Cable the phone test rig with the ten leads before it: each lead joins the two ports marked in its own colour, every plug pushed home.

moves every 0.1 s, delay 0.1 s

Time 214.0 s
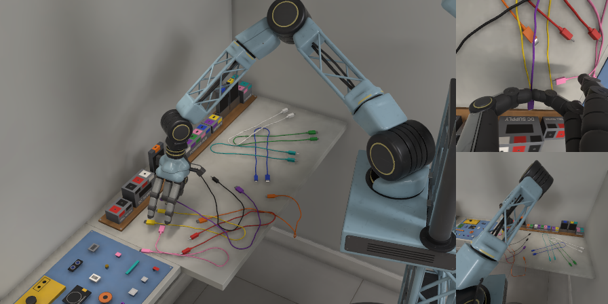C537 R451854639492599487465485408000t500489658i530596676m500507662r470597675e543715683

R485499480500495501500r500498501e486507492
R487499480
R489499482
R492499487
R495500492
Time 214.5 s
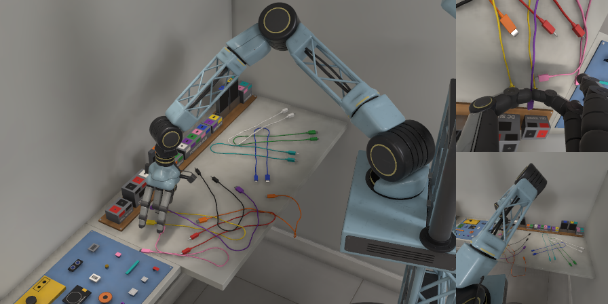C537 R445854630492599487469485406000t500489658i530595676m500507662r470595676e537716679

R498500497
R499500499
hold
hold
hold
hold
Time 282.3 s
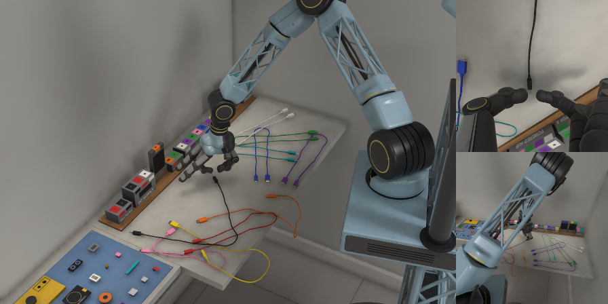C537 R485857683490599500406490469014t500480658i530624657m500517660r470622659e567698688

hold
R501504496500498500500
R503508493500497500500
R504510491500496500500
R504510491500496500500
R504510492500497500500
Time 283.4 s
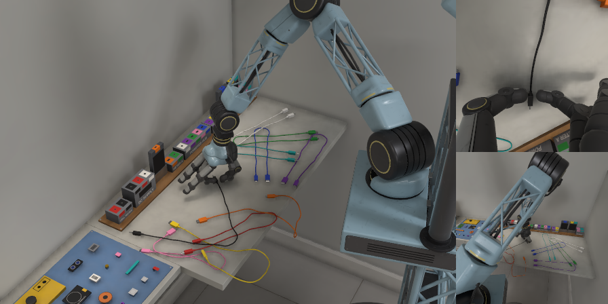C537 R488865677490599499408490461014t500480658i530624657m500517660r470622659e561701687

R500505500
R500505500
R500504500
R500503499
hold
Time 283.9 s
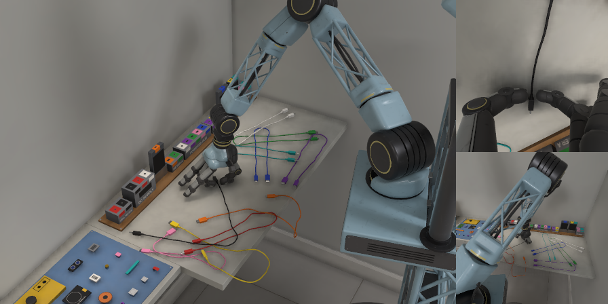C537 R488867678490599499408491461014t500481657i530624657m500517660r470622659e560702687

hold
Rt500499502
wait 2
R499501499t500499503
R499499499t500500502m500499500r500503497
Rt500504501m500496500
R500500500t500505500
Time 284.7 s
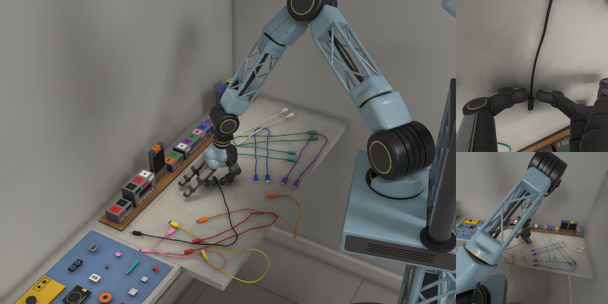C537 R488867677490600499408491461012t500481658i530624657m500516660r470622660e560702687

Rt500505500m500495501r500503497
Rt500504500m500495500
Rt500504500m500495500
Rt500504500m500495500
Rt500504500m500496500
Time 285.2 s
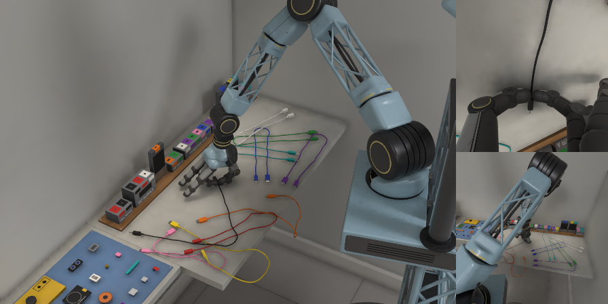C537 R488867677490599499408490461000t500487658i530624657m500509660r470621661e560702687

Rt500502498i500499501m500495497
Ri500497503r500502498
R500501500t500503498i500495504m500494497r500501499
Rt500504498i500497503m500494497r500501499
Ri500498502m500493497r500501499
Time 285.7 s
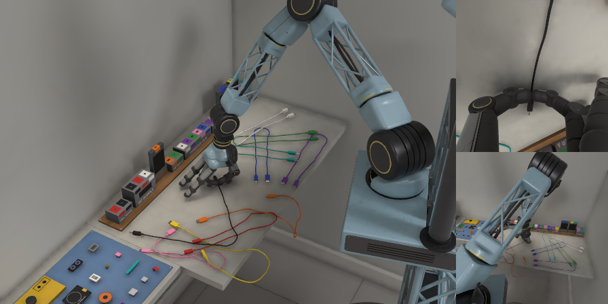C537 R488867677490599499408490461000t500488658i530620661m500508660r470619662e560702687

R500497500t500505497i500497503m500493496r500501499
R500494500i500498501m500492495r500501499
R500492500e506496501
R500490500t500506497i500499500m500490495r500502498e507496501
R500487500t500507496i500496503m500490494r500502498e508493500
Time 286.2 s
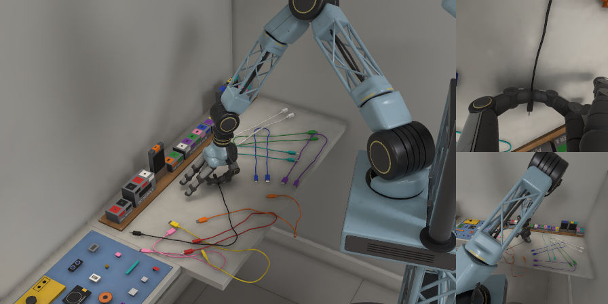C537 R488864677490599499408490461000t500488658i530618662m500508660r470616665e562701687

R500484500e509490498
R501481499t500508496i500496503m500488493r500503497e511489498
R501480500
R500480500t500508495i500497502m500487492r500504497
R500484500t500509494m500486491
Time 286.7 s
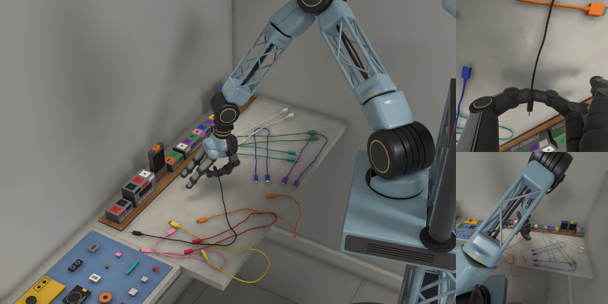C537 R488855677490599499408490461000t500489658i530613666m500508660r470613667e568695686

R500491500i500498502m500485490r500504497
R500496500
Rt500510494i500498501m500483490r500501499
hold
Rt500511493m500482488
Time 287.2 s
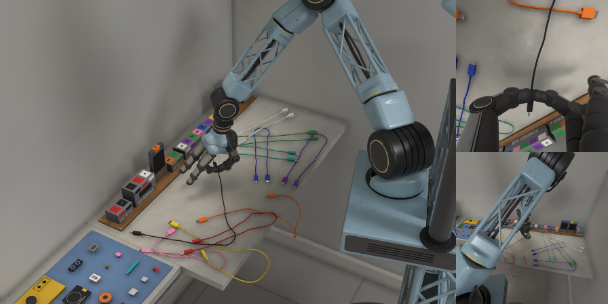C537 R488852677490599499408490461000t500489658i530610668m500508661r470614666e569693685

Rt500512492i500498501m500481487r500502499
hold
Rt500513491i500498502m500480486r500502499
hold
Rt500514491i500498501m500479485r500499501
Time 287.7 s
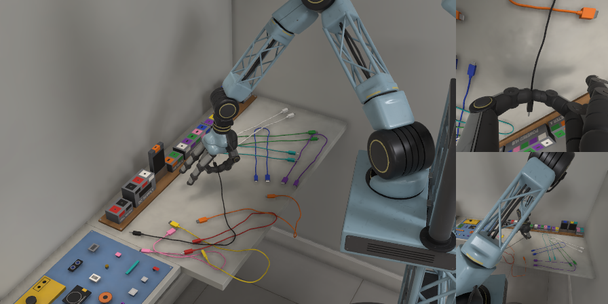C537 R488852677490599499408490461000t500489658i530608669m500508661r470615665e569693685

hold
Rt500515490i500498501m500477484
hold
Ri500498501m500476483r500499500
Rt500516489i500497501m500475482r500499501
Rm500474481r500498501
R499498500t500517488i500498501r500495503
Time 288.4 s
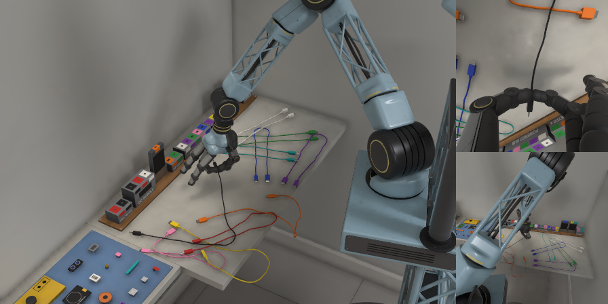C537 R488852677490599499408490461000t500489658i530603672m500508661r470613667e569693685

R495490498501497499500m500473480r500496502
R490481495503493498500i500498501m500473479r500495503
R483476490506483495500t500518487m500472478r500495503
R477476486509473491500i500498501m500471478r500494503e479496486
R474480485511468489500e471500483
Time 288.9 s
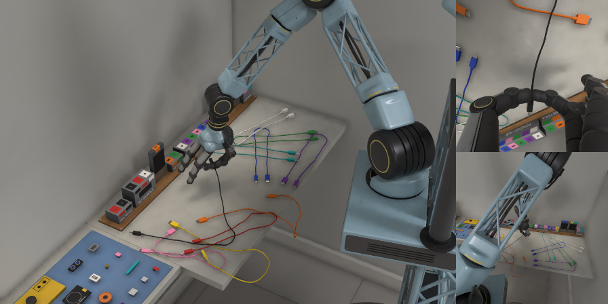C537 R484846675493600502413495450000t500489658i530601673m500508661r470606671e567690682

R474483486512468489500t500519486i500498501m500470476r500495502e467501480
R476486486512468488500e466502479
R476488486512468488500t500520485i500498501m500469475r500497502e465503478
R476490486513469488500e465504476
R476490485513469487500t500521485i500498501m500468474r500497501e466504474
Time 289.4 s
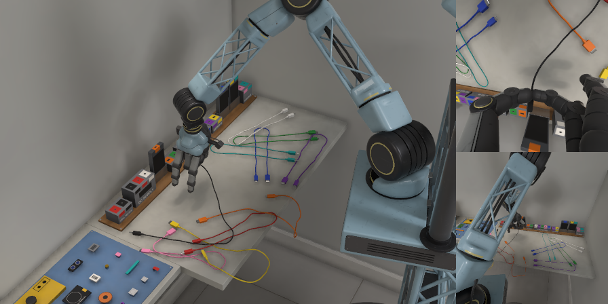C537 R470837668507597525462525411000t500489658i530599674m500508661r470599674e548691670

R477491485513469487500e466506473
R477493486514470486500t500522484i500497502m500467473r500498501e467506472
R477494487515471486500e467507471
R477494486515471485500e468508470
R477495486515471485500e470508469
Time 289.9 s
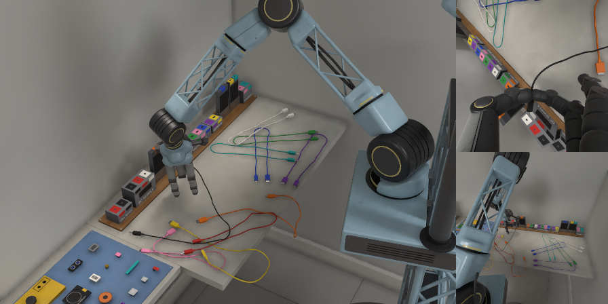C537 R459833662509587549516547413000t500490659i530596676m500508661r470596675e534694659

R477496486516472485500t500522483i500499500m500466471r500498501e471509468
R477497486517472485500e471510467
R477497485518473484500e472512467
R477498486519474484500e473513466
R476499487520475484500e474515465
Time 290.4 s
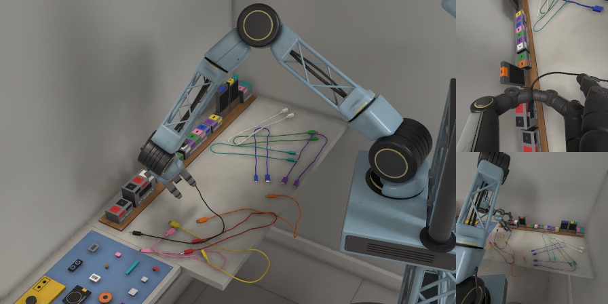C537 R446830655497565576572554456000t500490659i530594676m500508661r470595676e517700639

R475500487521475485500e475516465
R475501486522476485500e476518465
R475503487523477485500e476521464
R473504487525478485500e477524464
R472506488526479486500e477529463
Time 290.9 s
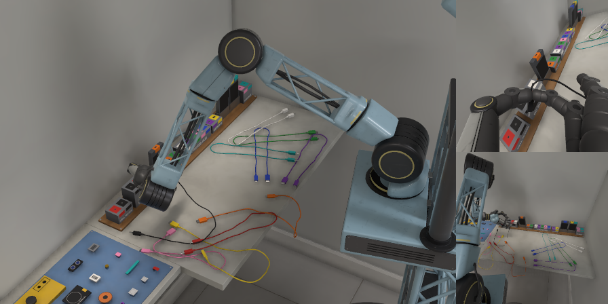C537 R432829648475536590593536511000t500490659i530595676m500508661r470595676e505710621

R469509489527480487500e477534463
R465514491526483488500e478539465
R464518493523486491500e479545470
R472518498515491495500e486536483
R483515502
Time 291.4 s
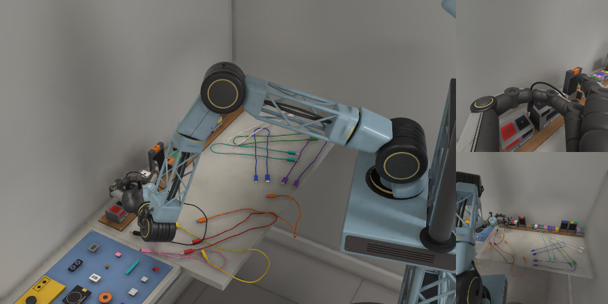C537 R414835643452504588588502548000t500490659i530595676m500508661r470595677e495729605

R493508504501498500500
R498504502500499500500
hold
R500500501
hold
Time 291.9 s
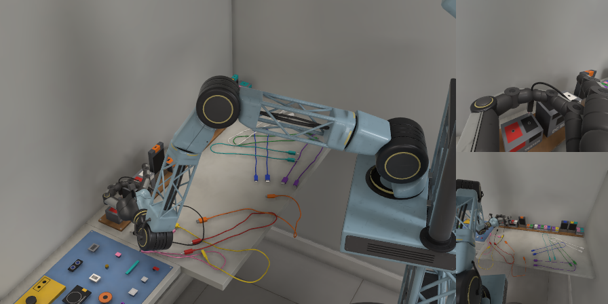C537 R411838643450502587587500550000t500490659i530595676m500508661r470595676e494732605

hold
hold
R501504500
R501508499
R501510499501499499500
R501510499
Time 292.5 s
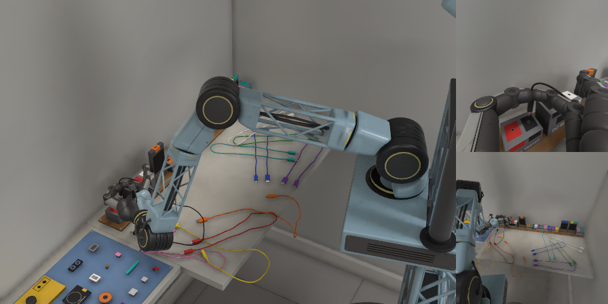C537 R411840643450502587587500550000t500490659i530595676m500508661r470595677e493734604

R500508500
R499505501
R499503502
R499503502
R499503502
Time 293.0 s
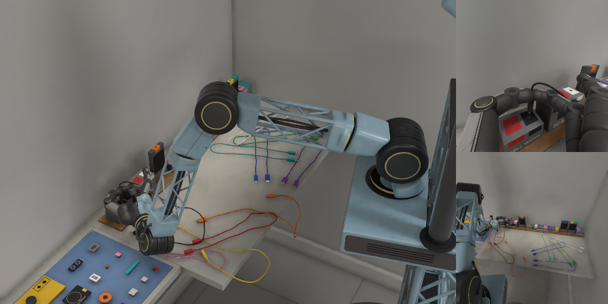C537 R411843644450502586586499550000t500490659i530595676m500508661r470595676e492737604

R499503502
R499502502
R499502501
R500502500
R500503500e500503504
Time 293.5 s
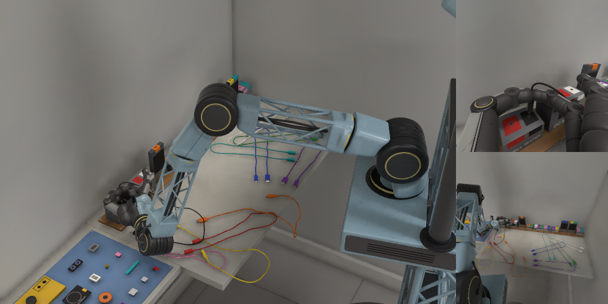C537 R410844644450502587587499550000t500490659i530595676m500508661r470596676e492738604

R500503500
R500503501
R500503500
hold
hold
hold
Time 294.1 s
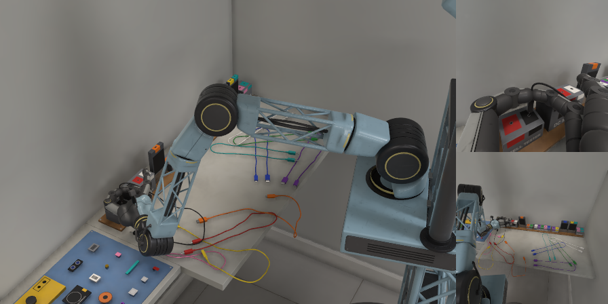C537 R410845644450502587587499550000t500490659i530595676m500508661r470596676e492739605

hold
R500500500
R500497500
R500494500
R500491500
R500491500
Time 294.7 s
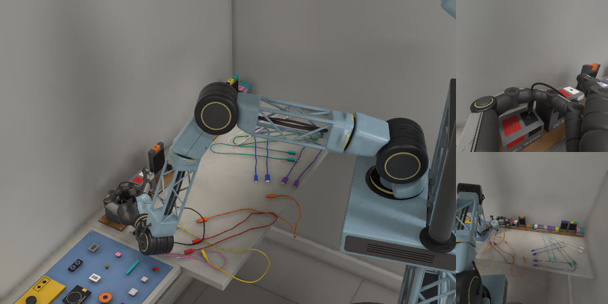C537 R410843644450502586586499550000t500490659i530595676m500508661r470596676e493736605

R500491500
R500491500
R500491500
R500492500
R500493501e501496503
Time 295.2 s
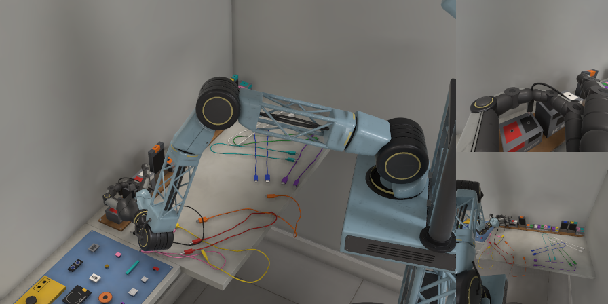C537 R410838644449502586586499551000t500490659i530595676m500508661r470595676e494732604

R500495501
hold
hold
hold
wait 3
R500503500500503499500
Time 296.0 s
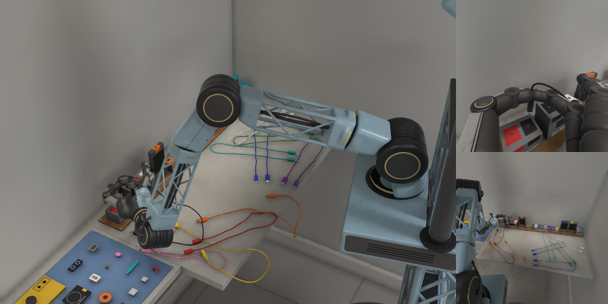C537 R410837644450502586586499550000t500490659i530595676m500508661r470595676e494731605

R500507499501506499500
R499509498501507499500
R499510499501506498500
R500508500501506498500
R500509500500506499500
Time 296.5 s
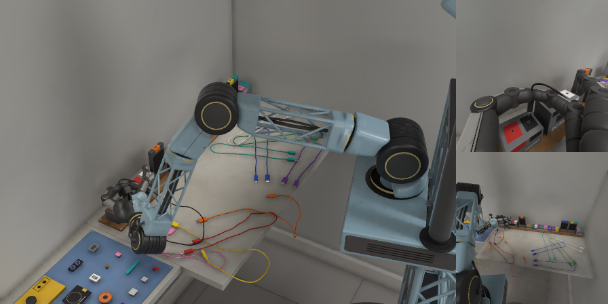C537 R410841644458502591591496542000t500490659i530595676m500508661r470595676e492738603

R499508500500504499500
R499505502
R500503503
R500503503
R500503502e500503505
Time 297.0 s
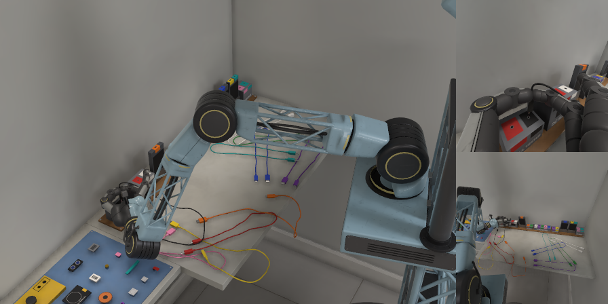C537 R410844645463502593593495537000t500490659i530595676m500508661r470595676e491742602

R500504502
hold
R500505500
R499503499
R500504499
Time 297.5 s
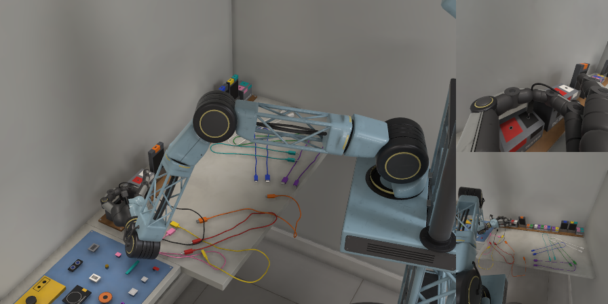C537 R410845645463502593593495537000t500490659i530595676m500508661r470595676e491743603

R500505499
R501505499
hold
hold
hold
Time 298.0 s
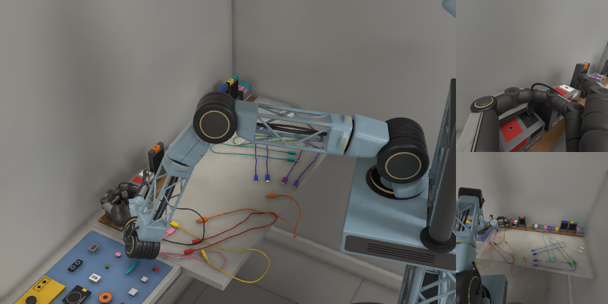C537 R410845646463502593593495537000t500490659i530595676m500508661r470595676e491743603

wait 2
R501505497
R501505495
R502505494
R502506494
R502505494
R502505494
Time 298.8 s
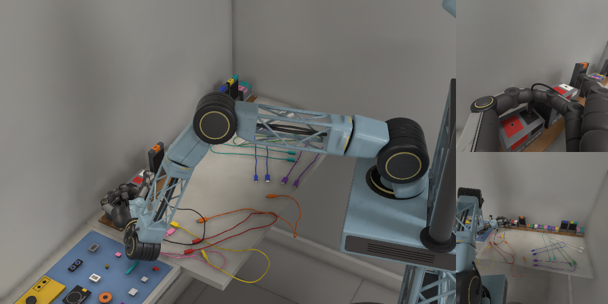C537 R410845644462502593593495538000t500490659i530595676m500508661r470595676e491744602

R502504495
R502504495
R501506496
R500507497
R501508498
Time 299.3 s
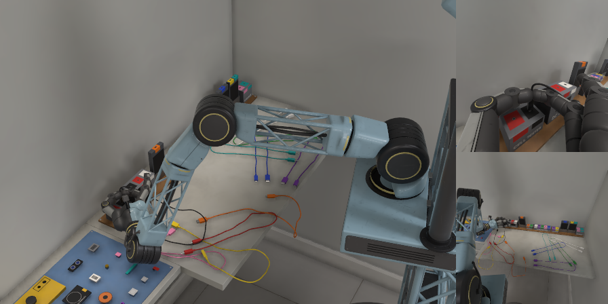C537 R411846642463501593593495537000t500490659i530595676m500508661r470595676e491744601

R501509498
R501509499
R501509499
hold
hold
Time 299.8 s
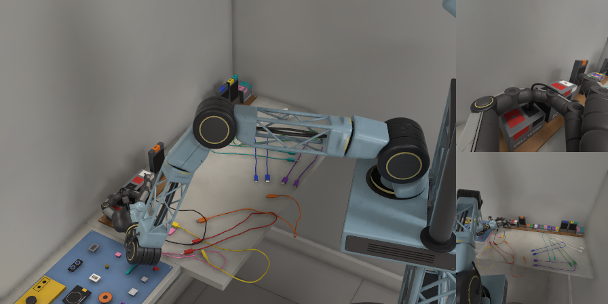C537 R411847642463501593593495537000t500490659i530595676m500508661r470595676e490746601

R501509498
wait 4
R501512498
R502514497e499509503
R502515497e499509502
R502514497
R502511497
R501507497
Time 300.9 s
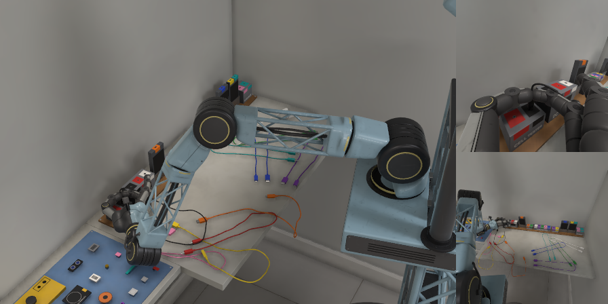C537 R411847642463500593593496537000t500490659i530595676m500508662r470595676e490746601

R501504498
R501502498
R501500498
R501499498
hold
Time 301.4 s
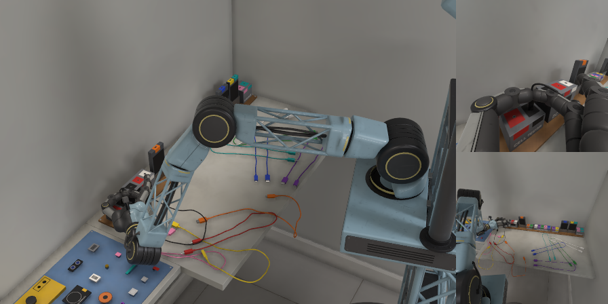C537 R411847642463502593593495537000t500490659i530595676m500508661r470595676e491745601

hold
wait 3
R500499499t500520484i500503499m500469474r500503499
R501500499t500509491i500513493m500483486r500514492
R502499496t500496497i500521488m500502496r500522487
R504499491t500491499i500526483m500509499
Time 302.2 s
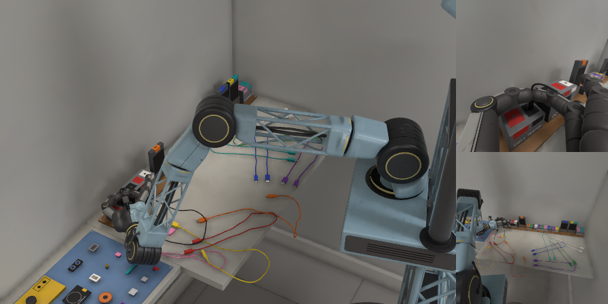C537 R411847642463501593593495537000t500489659i530606670m500508661r470607670e491745601

R506497483t500491499m500511499r500516489
R508495479t500498500m500504501r500511491e501493494
R511489483498502499500t500499500m500501500e502487498
R515484488495505498500t500498500m500501500e504479502
R523477490489513495500r500501499e508467511
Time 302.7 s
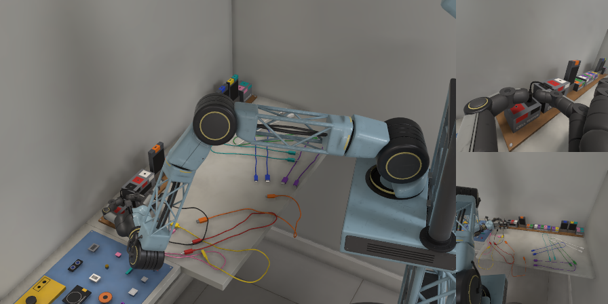C537 R416843633465505594593495535010t500482657i530623658m500516660r470624657e492738599

R530475492482520492500e512460522
R532476495476523492500e515458530
R531481498474524494500e516465536
R529484500474525496500e516472539
R528487502474525498500e517477542
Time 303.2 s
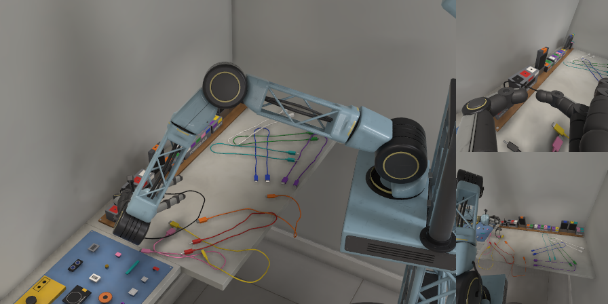C537 R433833631504544590600491501014t500480658i530624658m500517660r470625657e499720614

R529489503474525500500e520479546
R529491504474526503500e523481549
R529493505475526505500e527481551
R530494505475526507500e532481554
R531496505476526510500e537478553
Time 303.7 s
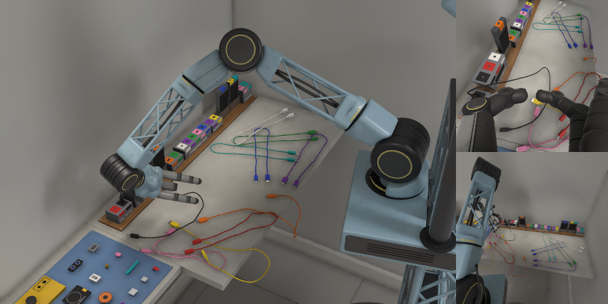C537 R448829631532578554592489462014t500480658i530624658m500517660r470625657e512709638

R531497505478526512500e541470543
R530499505480526513500e543463531
R530501504481526514500e544458519
R532504505483527515500e547458516
R533506505485528517500e550464521
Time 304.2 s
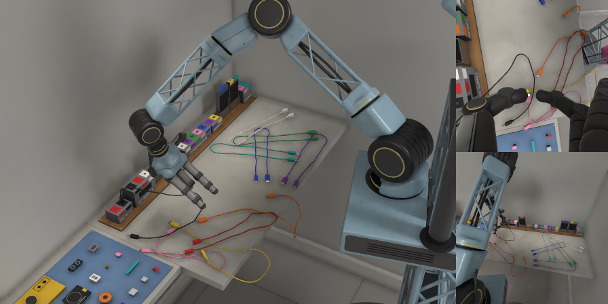C537 R464830632525596510568490428014t500480658i530624658m500517660r470625657e533689652

R533508504487527517500
R532510504489525516500
R525512503493519512500
R517511502496511507500
R508508501498505503500
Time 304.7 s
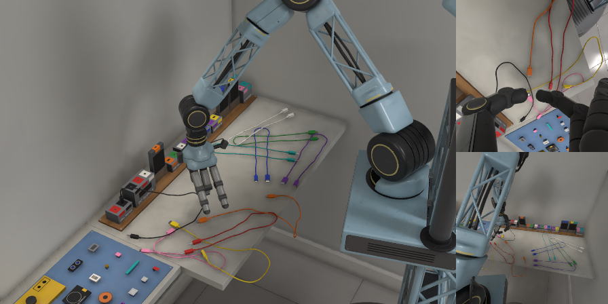C537 R477835633501600491539491408014t500480658i530624658m500517660r470625657e551679660

hold
hold
hold
hold
hold
hold
